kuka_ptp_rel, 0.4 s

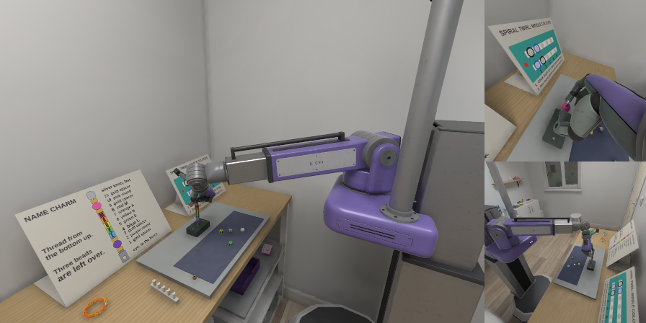R joints -34 83 111 -43 -85 135, 640 234 947, 43 5 -90, 6 -100 -3, 5, tips 18 29 104, 18 64 105, 7 34 82, -8 30 74, -18 32 66. Torso joints 701. Camera 37 866 1398, 49 -82 -30, -86 -51 0

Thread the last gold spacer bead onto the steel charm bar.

PTP_REL {A1 0.04, A2 -0.04, A3 0.3, A4 -0.01, A5 0.05, A6 0.01}
GRIP(13.5)
SET_thumb({thumb_x -0.1, thumb_y -1.4, thumb_z -0.8})
SET_index({index_x 0.0, index_y 2.6, index_z 0.5})
SET_middle({middle_x 0.1, middle_y 1.1, middle_z 3.9})
SET_ring({ring_x 0.0, ring_y 1.1, ring_z 3.7})
SET_little({little_x -0.7, little_y 1.3, little_z 3.7})
